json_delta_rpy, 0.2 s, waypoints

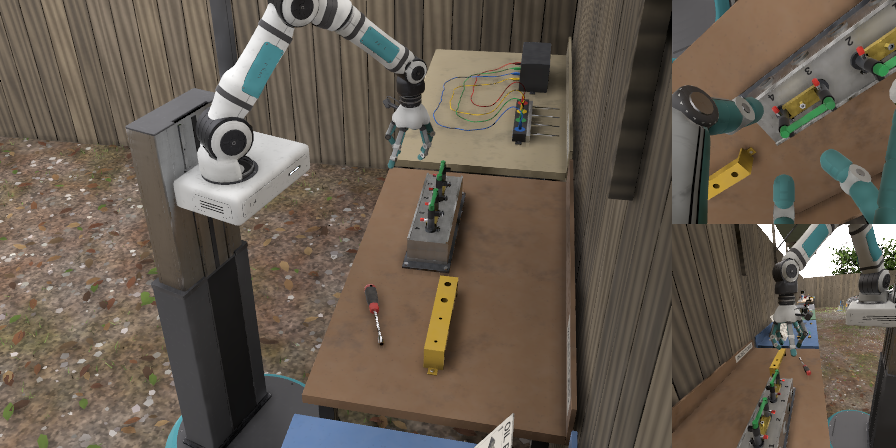R 343 469 321, 1 2 -100, 96 28 1, 60, tips 0 -38 147, 113 -37 129, 23 31 146, -22 30 146, -111 -36 131. Base. Camera 1183 -1250 1346, -45 70 -55, 85 52 -5

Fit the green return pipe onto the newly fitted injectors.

{"done": true}
